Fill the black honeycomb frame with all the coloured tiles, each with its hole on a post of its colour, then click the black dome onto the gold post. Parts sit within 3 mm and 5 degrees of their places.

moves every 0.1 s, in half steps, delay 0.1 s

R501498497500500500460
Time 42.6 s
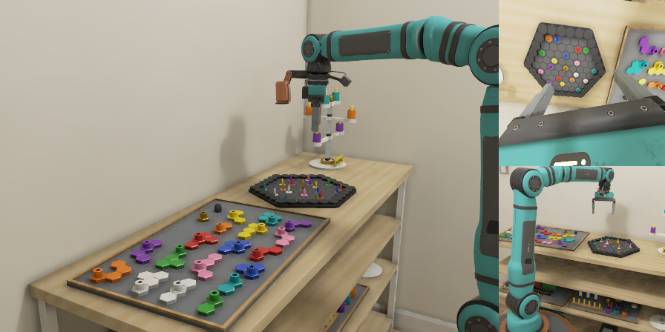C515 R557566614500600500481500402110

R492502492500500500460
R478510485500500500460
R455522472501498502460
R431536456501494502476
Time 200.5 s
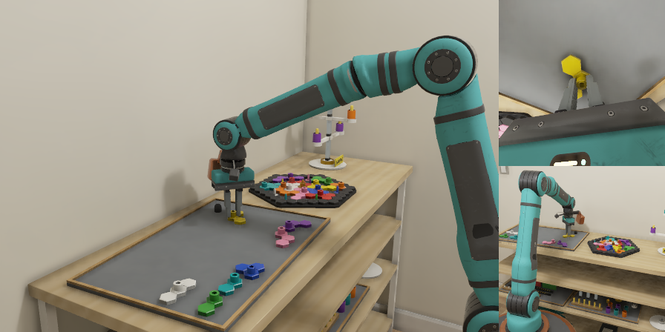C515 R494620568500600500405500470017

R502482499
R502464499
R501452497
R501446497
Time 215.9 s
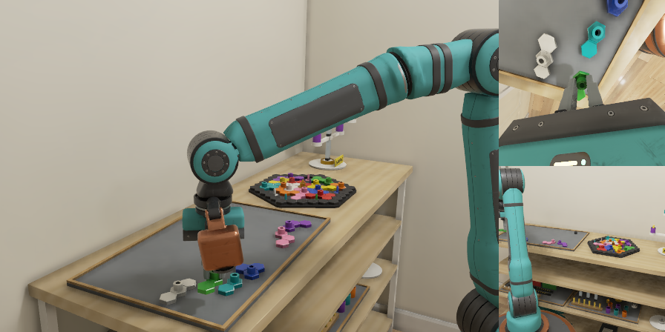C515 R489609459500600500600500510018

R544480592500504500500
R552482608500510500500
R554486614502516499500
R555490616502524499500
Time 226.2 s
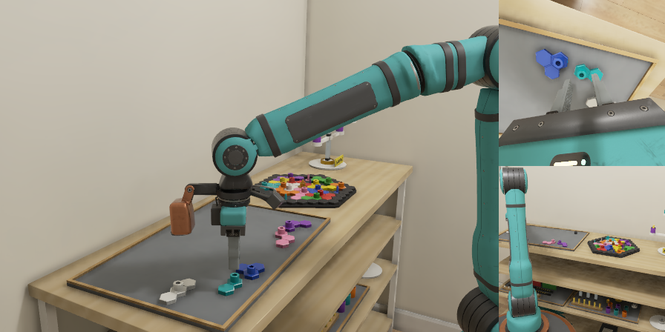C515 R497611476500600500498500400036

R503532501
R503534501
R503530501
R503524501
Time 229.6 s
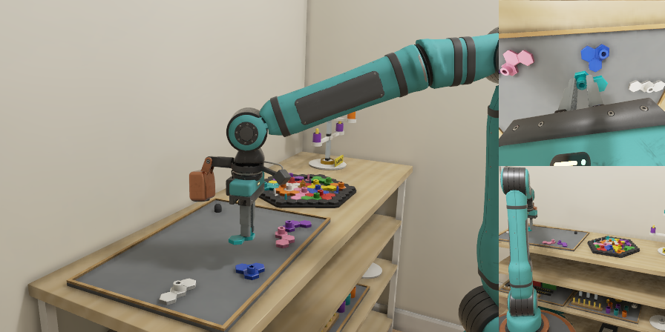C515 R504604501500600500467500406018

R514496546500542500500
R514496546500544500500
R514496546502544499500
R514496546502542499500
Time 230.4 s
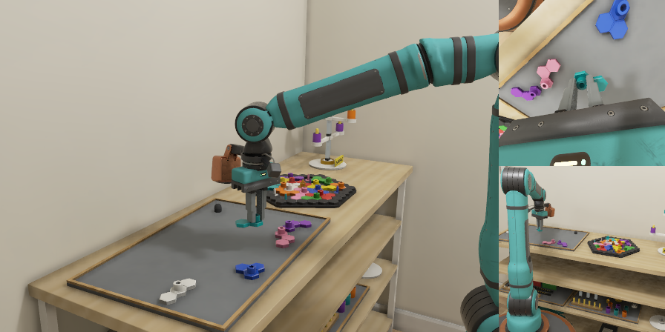C515 R510604519500600500421500439018

R514496546503542501500
R516496546502542499500
R514496546500544500500
R514496546500544500500
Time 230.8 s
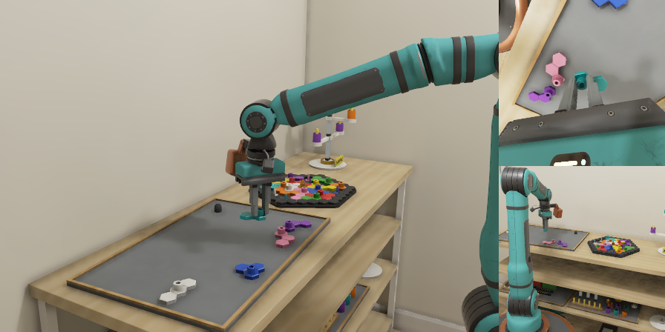C515 R512603528500600500407500464018

R514496546500542500500
R514498546502542499500
R514498546502542499500
R516498546502542499500
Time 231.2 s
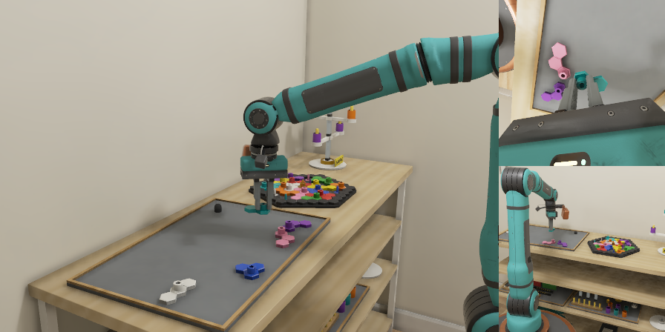C515 R514603537500600500400500492018

R516498546500542500500
R514498546500544500500
R514498546500544500500
R514498546502542499500
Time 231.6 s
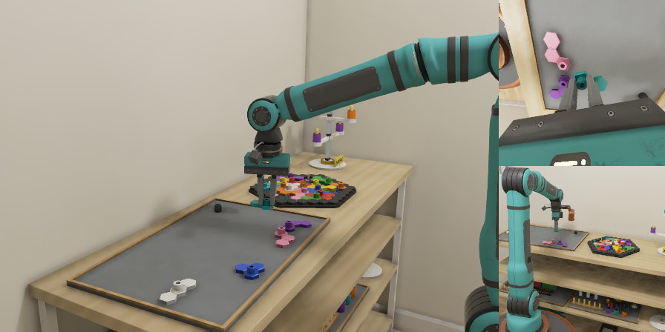C515 R517603546500600500402500521018

R516498546502542499500
R514498546500542500500
R513498545500542500500
R514498546500542500500
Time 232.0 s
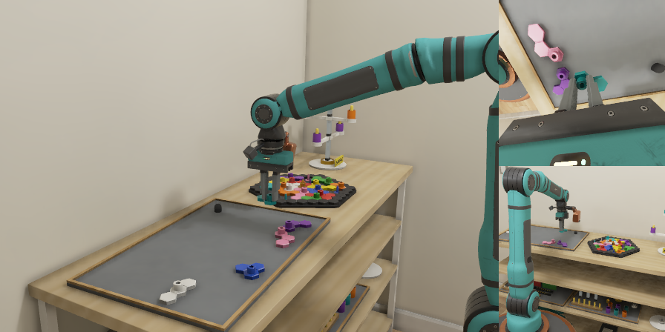C515 R519603555500600500412500547018

R513498545502544499500
R516496546502544499500
R515498544500542500500
R516498546500542500500
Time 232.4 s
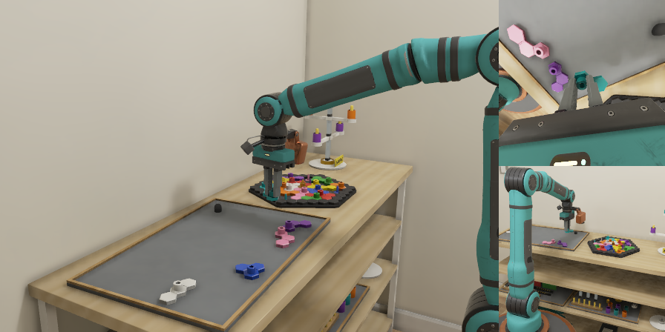C515 R522603564500600500429500571018

R514500546500542500500
R514498546502544499500
R513498545502542499500
R514498546500542500500
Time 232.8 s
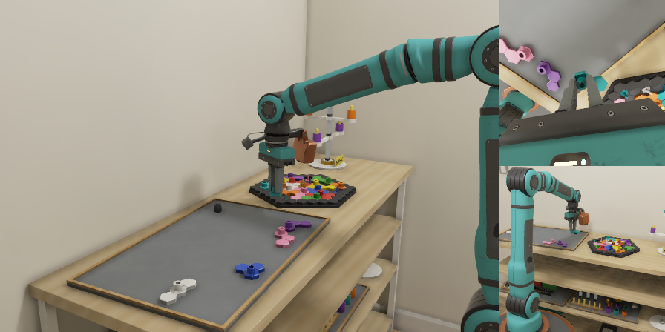C515 R524604573500600500452500588018

R514498548500542500500
R517500554500544500500
R520502566502542499500
R524504581502540499500
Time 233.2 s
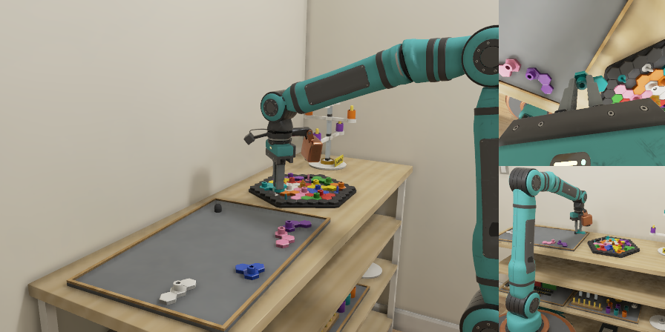C515 R527604583500600500479501598018

R526508595502530499500
R529512603501520502500
R526518589
R521518563
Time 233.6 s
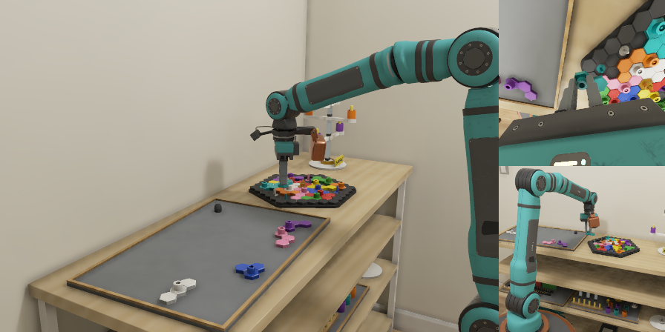C515 R531606600500600500500500600018

R513514534
R505508515502500499500
hold
hold
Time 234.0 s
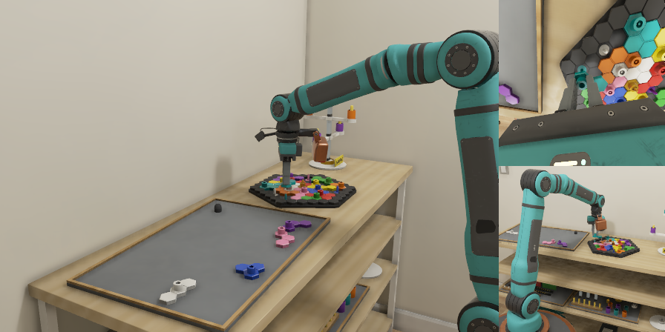C515 R534609609500600500501500600018

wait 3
R503498497
R502496495
hold
hold
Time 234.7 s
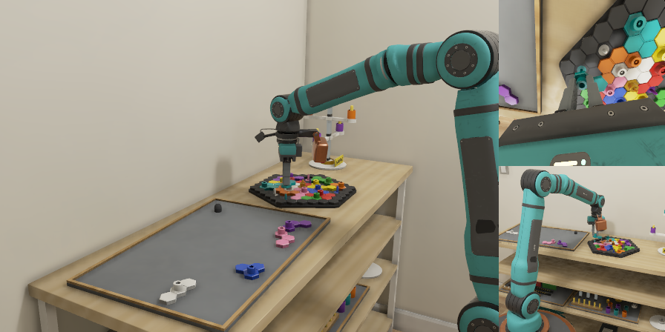C515 R534609609500600500501500600018

hold
R501508497
R501520497500498500500
R499530498
R499532498
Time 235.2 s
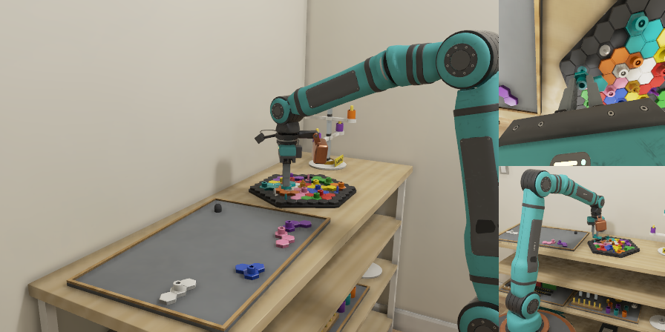C515 R534611609500600500501500600018

R501532497
R503528497
R502520499
R502516499
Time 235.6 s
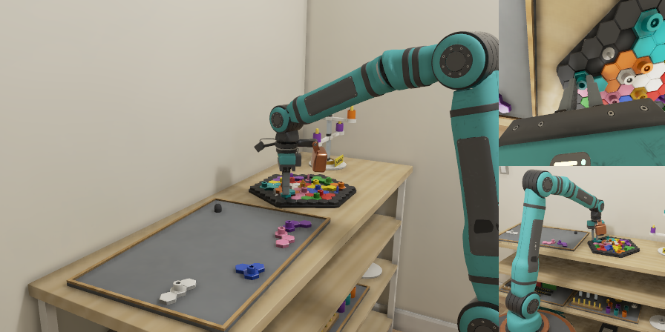C515 R534618609500600500500500600018

R502510499
R501506497
R501502497
hold
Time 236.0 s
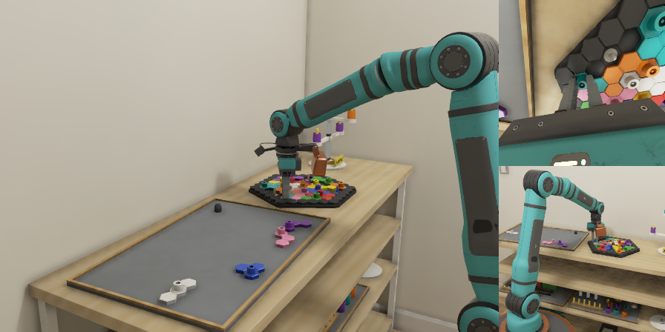C515 R534620609500600500500500600018

hold
R501500497500500500510
R501500497500500500508
hold
hold
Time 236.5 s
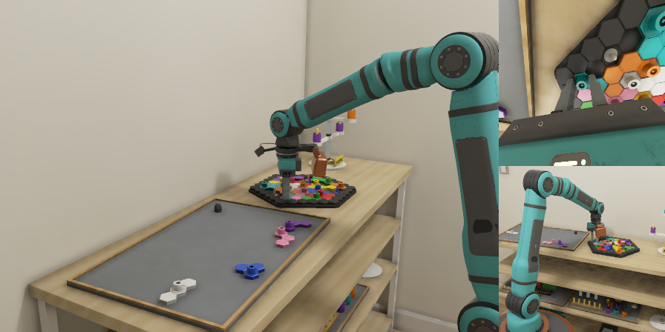C515 R534621609500600500500500600026

R501490497
R501472497
R499456494
R499448483
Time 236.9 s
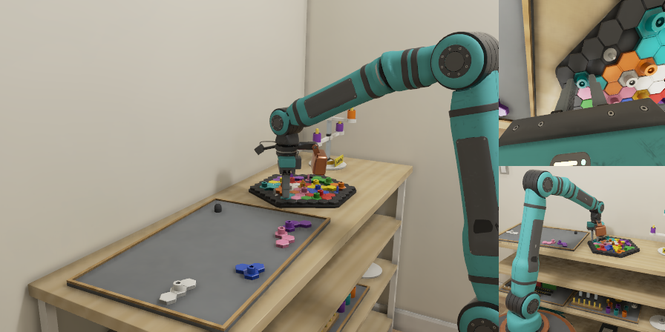C515 R534618609500600500500500600026

R493452459500498500510
R485456426500494500500
R478468400500484500500
R478478390500472500500
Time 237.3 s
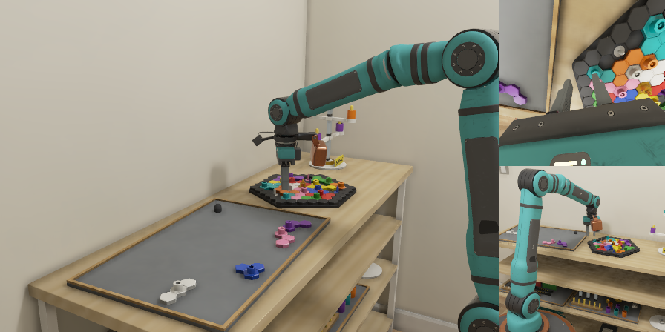C515 R532609600500600500498500600036

R479490396500464500500
R480496404500460500500
R482500410500458500500
R483500411498458501500
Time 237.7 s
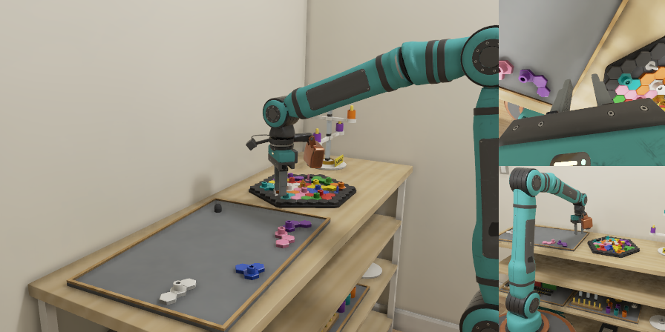C515 R527608580500600501475499597036

R483500411498458501500
R482498414498458501500
R482500414500458500500
R482498414500458500500
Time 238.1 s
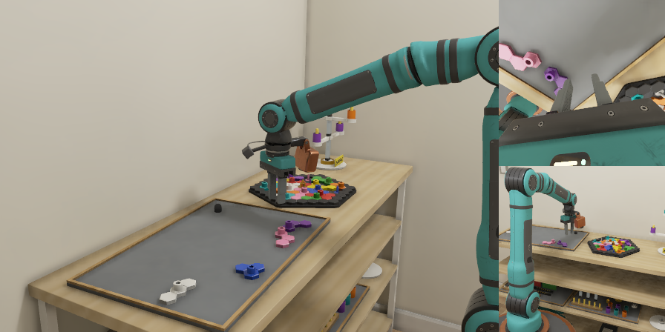C515 R524608564500600500449500586036

R483498411500458500500
R484498413498458501500
R484498413498458501500
R482496414498458501500
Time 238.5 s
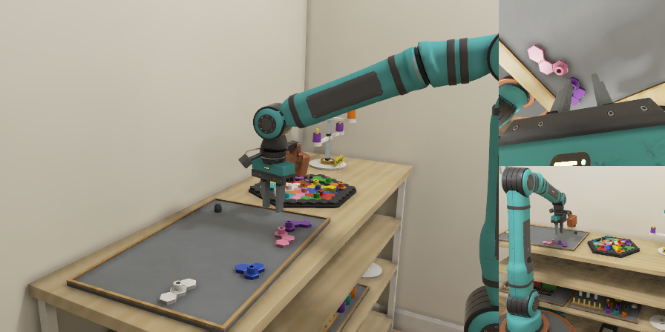C515 R520609547501600501427500568036

R481496412500458500500
R482496414500460500500
R482496414498460501500
R482496414498458501500
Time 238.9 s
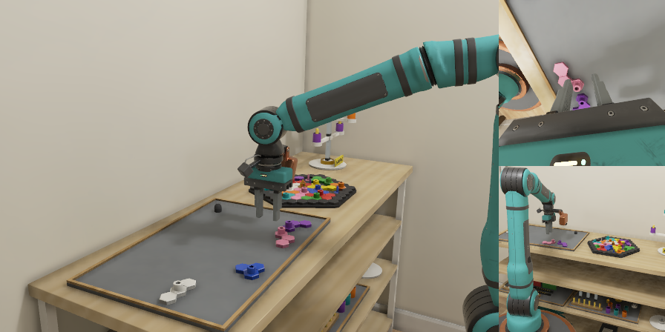C515 R516608531501600501411500545036

R484496413498458501500
R483494411498458501500
R481494406498460501500
R479496396498464501500
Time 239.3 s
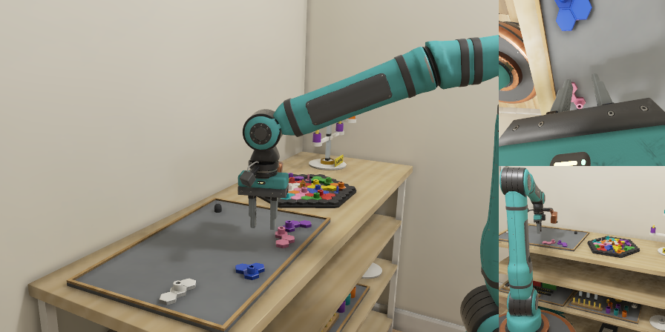C515 R513608514500600501402500519036

R477498388500472500500
R476502386500482500500
R478506400
R484512424498498501500
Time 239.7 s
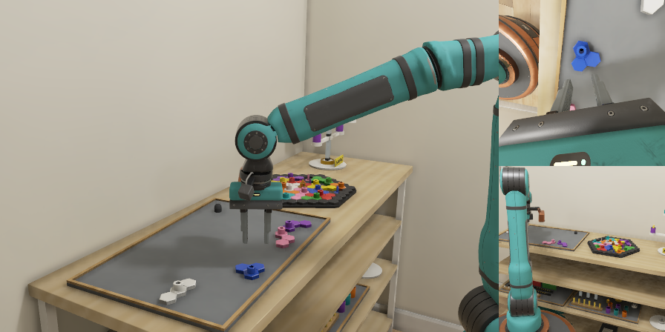C515 R508608493501600501400501502036

R491512454
R496510476
R499506492
hold
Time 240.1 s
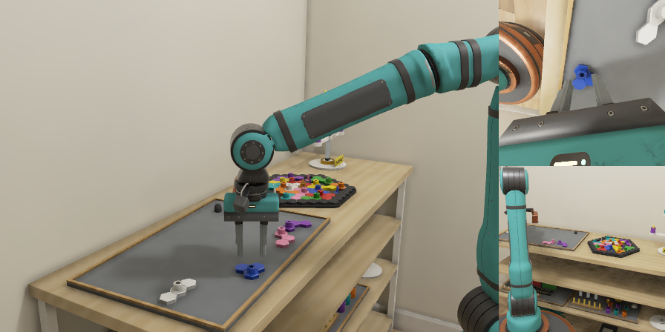C515 R506610485500600501400500501036

hold
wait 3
R503498501
R503498503
hold
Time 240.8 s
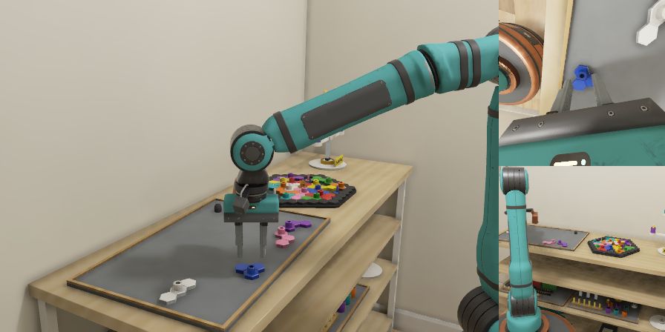C515 R506611485500600500400500502036

hold
hold
R501508502
R501518502
R500530500
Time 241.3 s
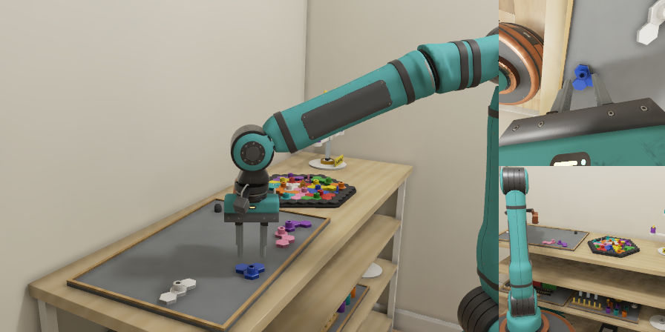C515 R506611485500600500400500502036

R502534499
R502532499
R503524501
R501514502
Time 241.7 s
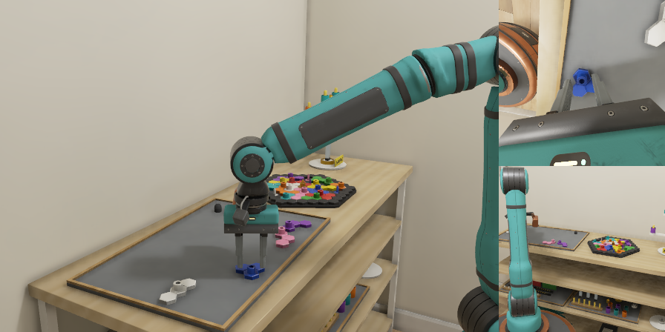C515 R506618485500600500400500502036

R503508501
hold
R502500499
R500498500500500500464
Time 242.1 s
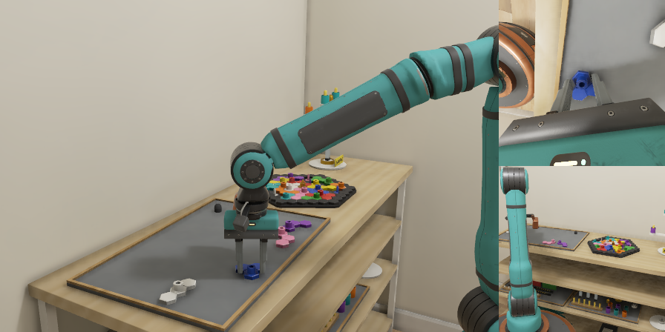C515 R506620485500600500400500502036

hold
R503498501
R503498501
hold
R502492499
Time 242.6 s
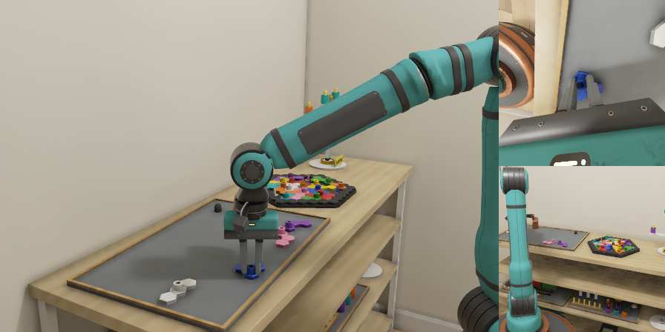C515 R506620485500600500400500502018

R502482499
R503464501
R501452502
R501446502
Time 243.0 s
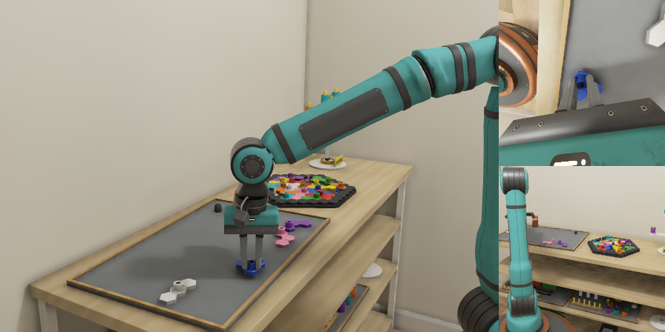C515 R506616485500600500400500502018

R502452499
R502468499
hold
hold
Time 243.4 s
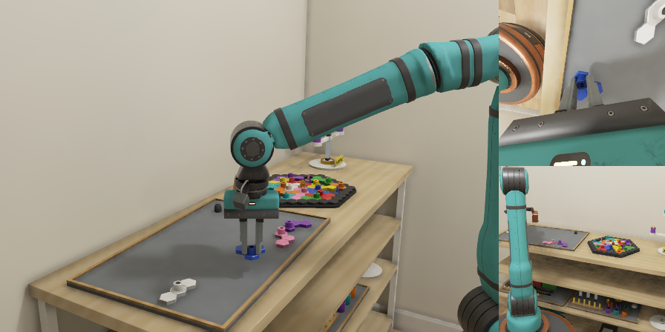C515 R506609485500600500400500502018

hold
hold
R508490514
R516484532
R531480561498498501500
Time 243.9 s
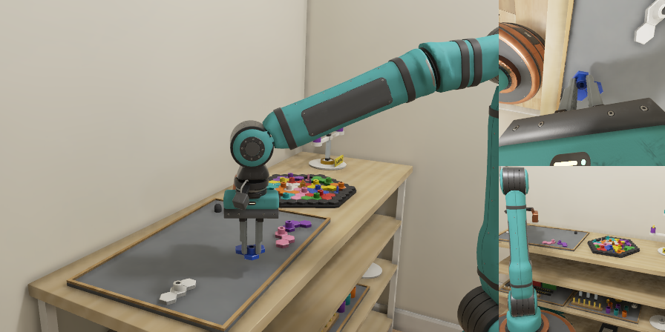C515 R506609486500600500400500502018

R543480584500492500500
R552482599501484502500
R554486605503474501500
R552490599502466499500
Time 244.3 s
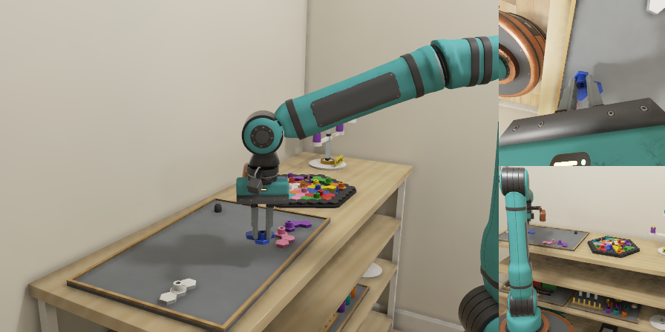C515 R513605500500600500400500497018

R545492589502460499500
R542492582502458499500
R541494578500458500500
R540494576500460500500
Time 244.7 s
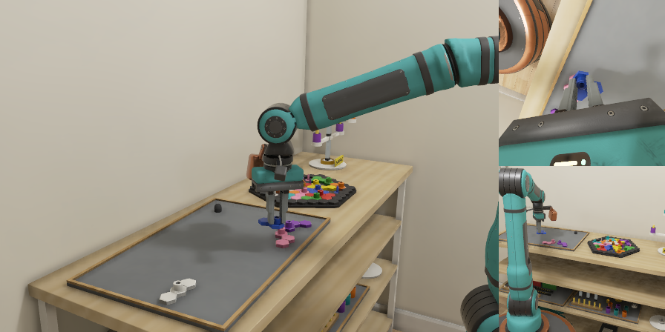C515 R522604517500600500404500473018

R537496575501460502500
R539494575503458501500
R540496576503458501500
R540496576502458499500
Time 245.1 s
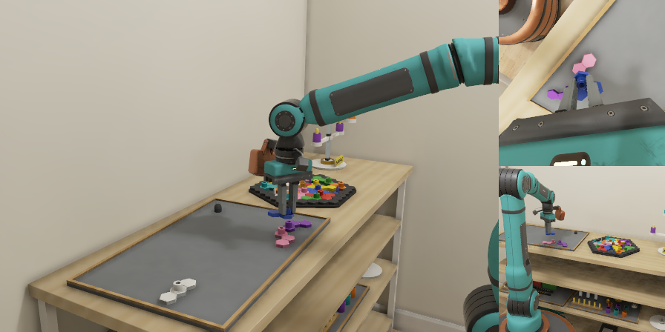C515 R529603532499600499415499448018

R540496576502460499500
R539496575502460499500
R539496575502460499500
R537498575500458500500
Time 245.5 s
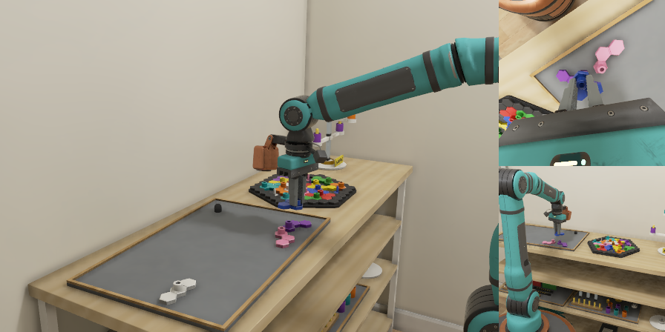C515 R537603547500600500432500426018

R537498575500458500500
R539498575500458500500
R542498576502460499500
R540498576502460499500
